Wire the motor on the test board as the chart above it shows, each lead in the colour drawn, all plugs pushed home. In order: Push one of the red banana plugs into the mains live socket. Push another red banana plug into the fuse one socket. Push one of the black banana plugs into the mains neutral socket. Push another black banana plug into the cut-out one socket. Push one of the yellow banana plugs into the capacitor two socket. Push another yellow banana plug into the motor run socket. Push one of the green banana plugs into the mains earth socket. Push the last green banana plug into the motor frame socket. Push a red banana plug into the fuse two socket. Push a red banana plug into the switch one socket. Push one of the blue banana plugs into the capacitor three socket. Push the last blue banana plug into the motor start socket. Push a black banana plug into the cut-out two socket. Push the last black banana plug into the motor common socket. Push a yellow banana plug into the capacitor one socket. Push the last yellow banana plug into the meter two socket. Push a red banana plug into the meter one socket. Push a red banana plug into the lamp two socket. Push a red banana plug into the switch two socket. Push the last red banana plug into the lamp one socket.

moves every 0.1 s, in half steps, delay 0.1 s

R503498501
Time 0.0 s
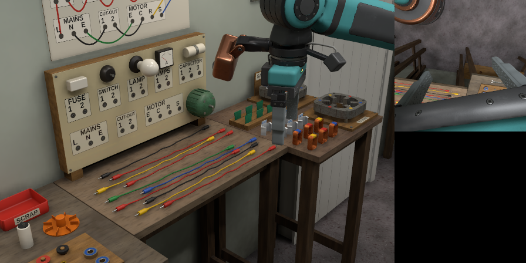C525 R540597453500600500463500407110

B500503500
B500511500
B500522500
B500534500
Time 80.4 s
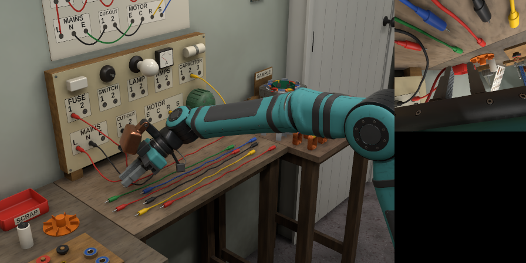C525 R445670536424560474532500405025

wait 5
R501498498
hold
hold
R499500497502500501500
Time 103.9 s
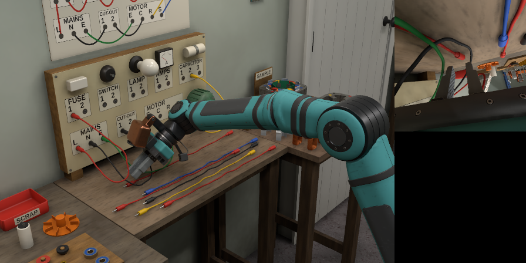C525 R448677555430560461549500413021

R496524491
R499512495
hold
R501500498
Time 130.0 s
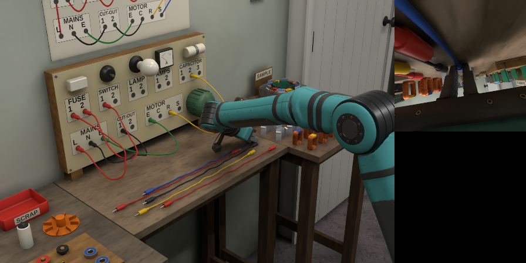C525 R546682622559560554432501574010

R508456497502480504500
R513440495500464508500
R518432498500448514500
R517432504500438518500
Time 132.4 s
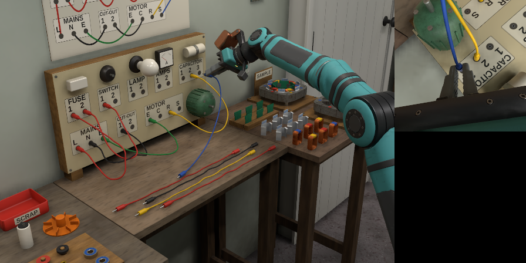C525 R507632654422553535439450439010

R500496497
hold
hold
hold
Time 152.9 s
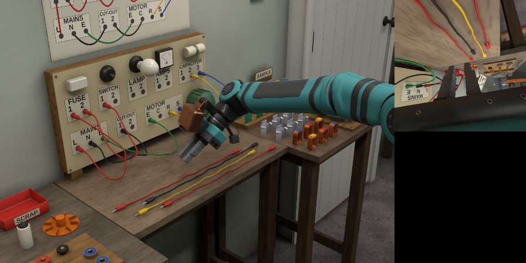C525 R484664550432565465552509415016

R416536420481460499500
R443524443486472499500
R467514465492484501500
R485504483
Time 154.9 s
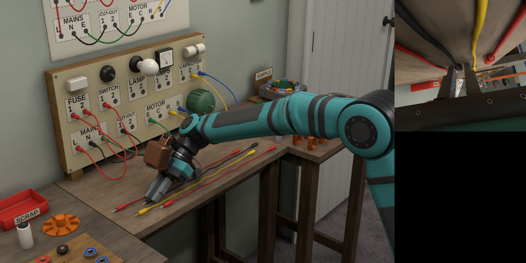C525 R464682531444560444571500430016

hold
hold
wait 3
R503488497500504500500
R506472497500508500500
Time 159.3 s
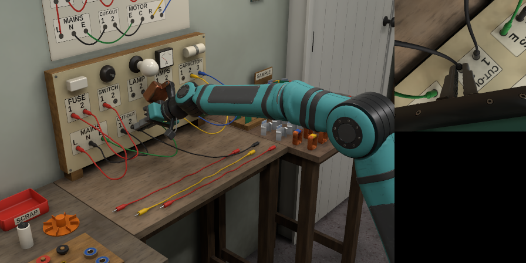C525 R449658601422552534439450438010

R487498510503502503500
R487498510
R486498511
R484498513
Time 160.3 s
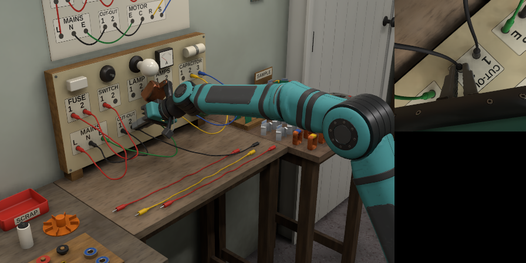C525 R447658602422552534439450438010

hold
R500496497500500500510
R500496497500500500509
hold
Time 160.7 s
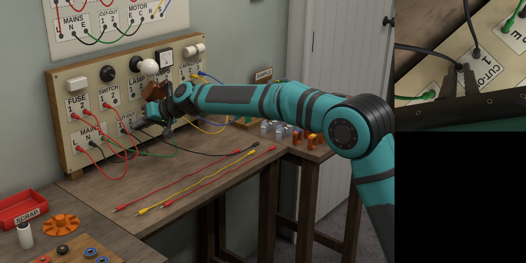C525 R447658602422552534439450438020

R503496497
hold
hold
hold
R506492494
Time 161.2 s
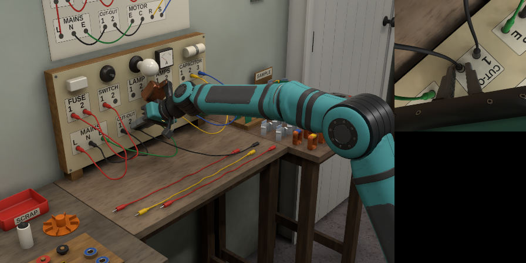C525 R447658602422552534439450438019

R514486492500502500500
R537470486497506500500
R560456481493512499500
R585438477486522497500
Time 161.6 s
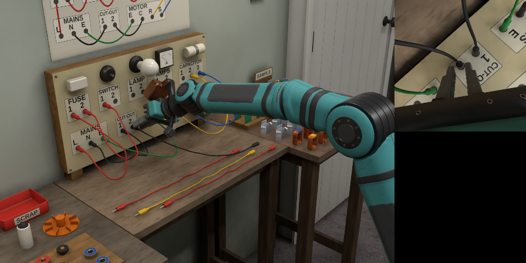C525 R450656601423553535438449440019

R601428474480530495500
R609424475476538495500
R615426477476544495500
R618434479477550495500
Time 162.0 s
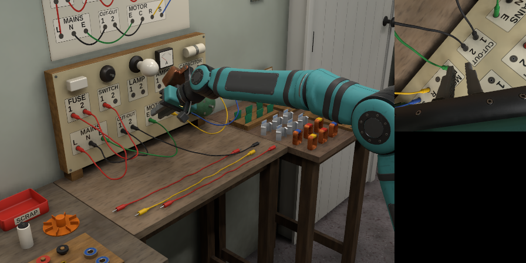C525 R467645597430559542428445458019

R622442478479552493500
R625454475480554490500
R626470475483556487500
R626494471490556480500
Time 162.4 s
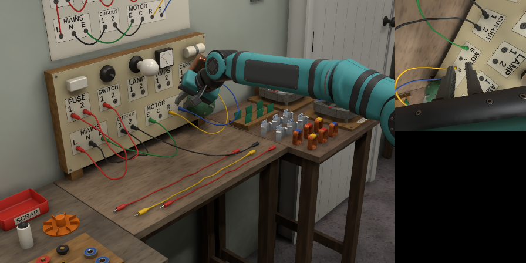C525 R487636594447567552418444488019

R625516471496554474500
R622542473502552466500
R617560478505550459500
R605576484505548453500
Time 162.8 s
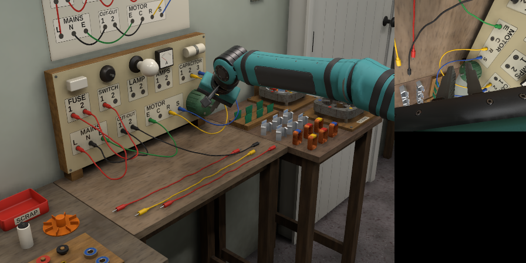C525 R508639590476574563412457517019

R594586491505546450500
R585588507504546449500
R581586525504550452500
R571578546505552455500
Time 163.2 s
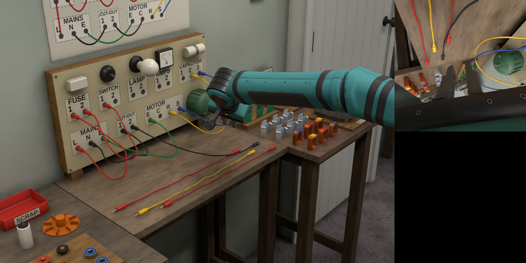C525 R526655590519573566411483543019

R562570563507554459500
R550556573506550466500
R540544572506544474500
R525526554505530483500
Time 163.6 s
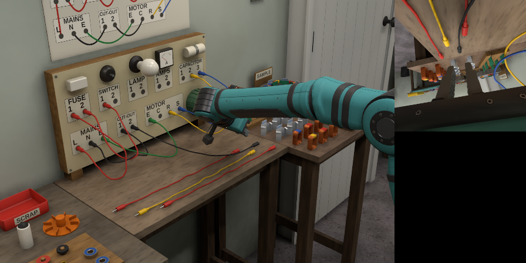C525 R535665600548565559424497565019

R517514533505518490500
R507504513
hold
hold
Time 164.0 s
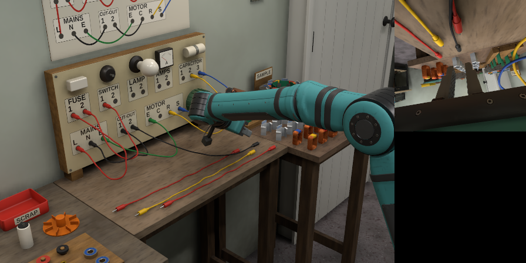C525 R537668606558560555432499573019

hold
hold
R506500497501498501497
R514502497503494503500
R528508499507488507500
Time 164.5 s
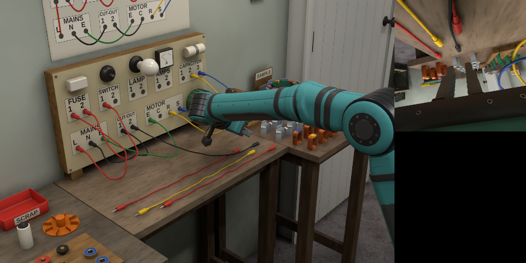C525 R537668606558560555431499572016

R538514506510480510500
R544524527509480508500
R541532546504484504500
R527536546497500497500
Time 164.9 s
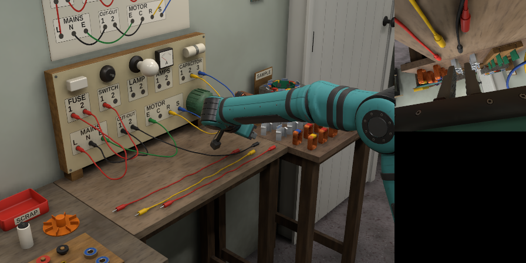C525 R543671607550560563425493566016

R513536531491514492500
R502536512492520491500
R499536501493518493500
R499528499
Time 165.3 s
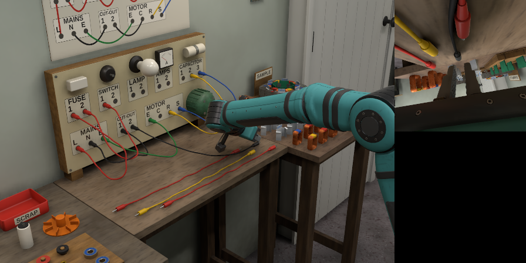C525 R546677614554560559428498569016

R500516497497506497500
hold
R503500497
hold
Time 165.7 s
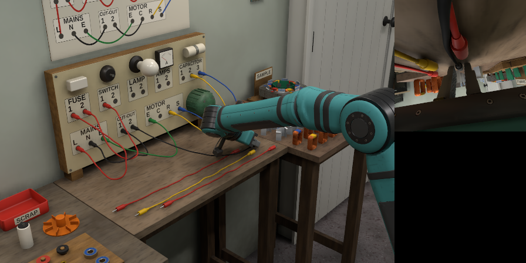C525 R546682614558560555431500573016

R501498499500500500484
hold
hold
hold
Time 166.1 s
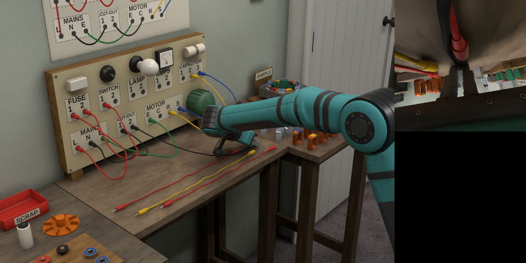C525 R546682614558560555431501573010

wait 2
R501486499501498501500
R503476497500494503500
R504464493500480506500
R504462484497464509500
R497464466497448514500
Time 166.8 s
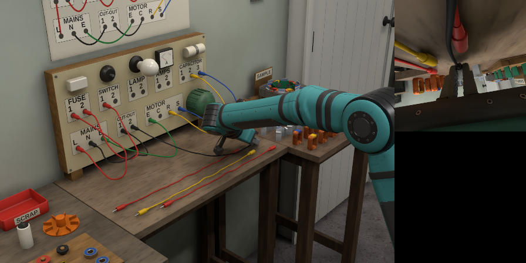C525 R546679614554561558427500568010

R485470447495436515500
R469468421495432516500
R451464401494432518500
R434454390494434516500
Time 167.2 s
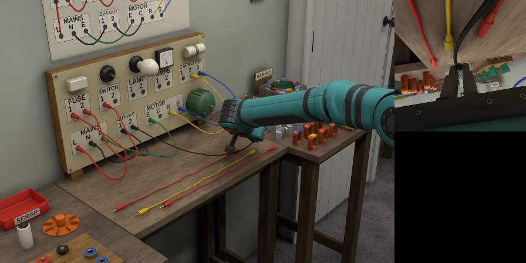C525 R544674607530566569410495543010

R421448386496436512500
R406446400498436509500
R396446420499438506500
R386452452500438504500
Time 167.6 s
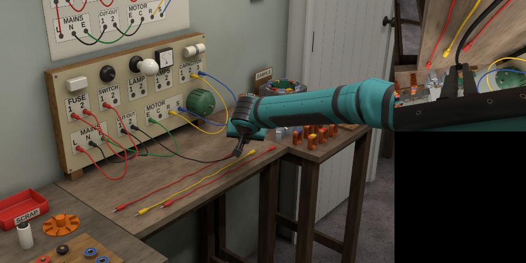C525 R532666589498568573401489507010

R380458483502440502500
R379468521506440499500
R378476549509444498500
R383484572511448497500
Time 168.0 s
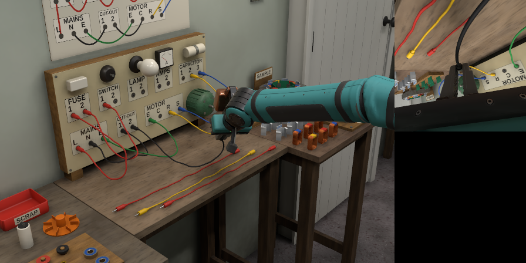C525 R512659584472568568405489472010

R388488583512452496500
R395492590514458498500
R403494595514462499500
R410498594513468499500
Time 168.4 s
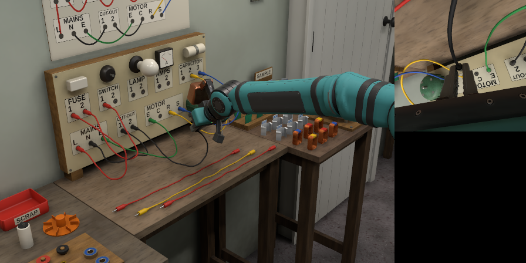C525 R491658599454564561418495443010

R416498592510472500500
R425498581508478499500
R439498566507484501500
R460498542
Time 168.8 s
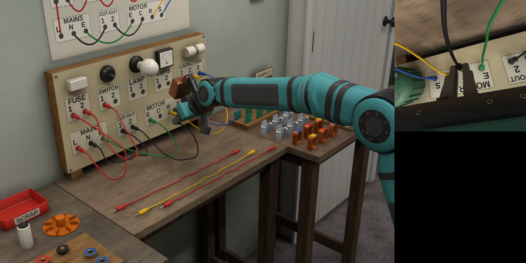C525 R478658613446562557427499432010

R478496523
R492494508501498501500
hold
R500498500
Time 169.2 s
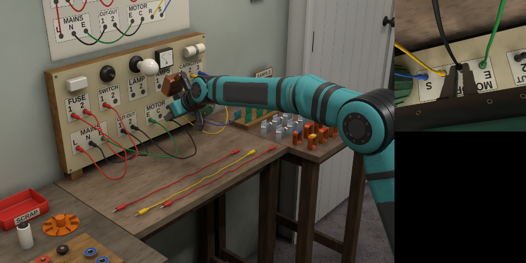C525 R473658619443560556430500429010

hold
hold
R499496499
R496496501
R493498504
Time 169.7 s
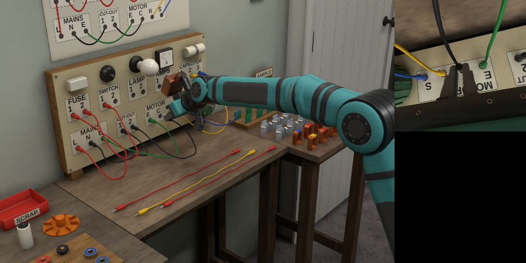C525 R472658619443560556430500429010

R493498507
R493496507
R493496507
R491496506
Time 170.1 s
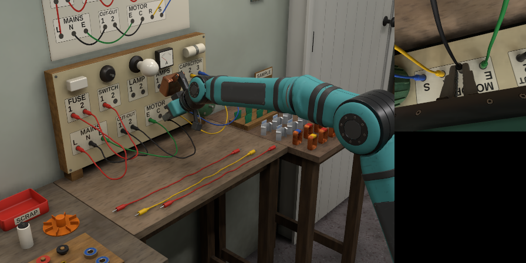C525 R471658621443560556430500429010

R491498506
R491496506
R493498507
R491498508501500501500
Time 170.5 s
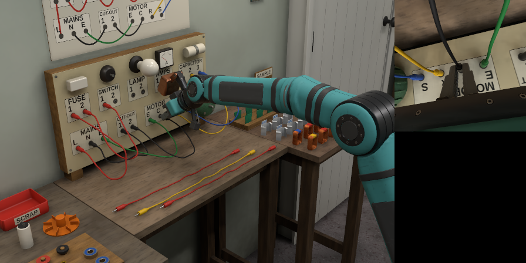C525 R470658622443560556430500429010

R491498508
R491498508503500503500
R489500508
R486500511
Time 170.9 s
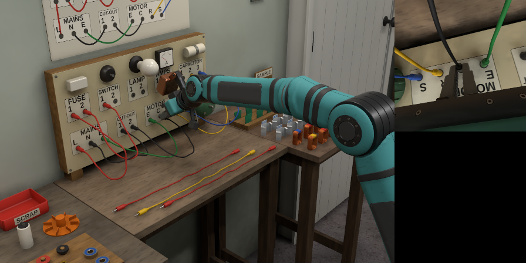C525 R468658623443560556430500428010

R487500513
R489498511
hold
hold
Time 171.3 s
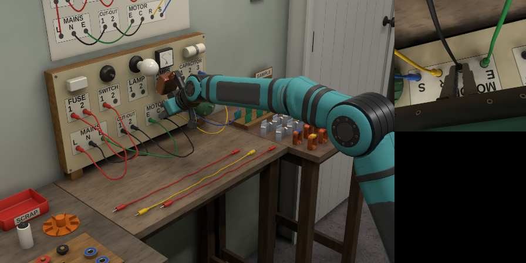C525 R468658624443560556430500428010

hold
R494498503503500503500
R499498499501500501500
R500496497
R501496499500500500510
R501496499500500500509
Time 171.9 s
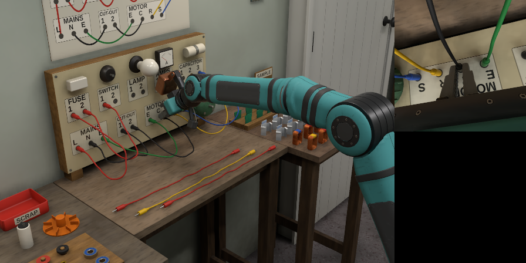C525 R468658624443561556430500429010

hold
hold
hold
hold
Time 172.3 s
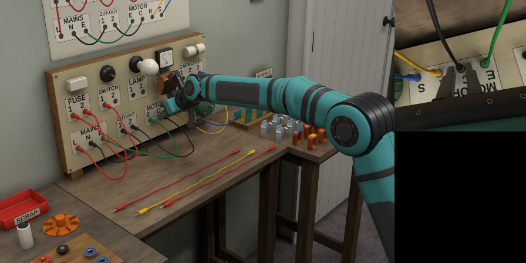C525 R468658624443561555430500429019

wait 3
R500496497
hold
hold
R504492493
R510484487500502500500
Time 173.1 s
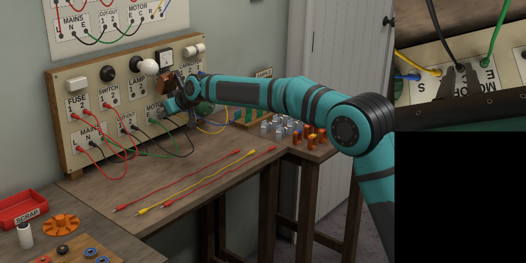C525 R468658624443561556430500429019

R523464475499506499500
R533444462497512497500
R541422450494522494500
R546412444491534492500
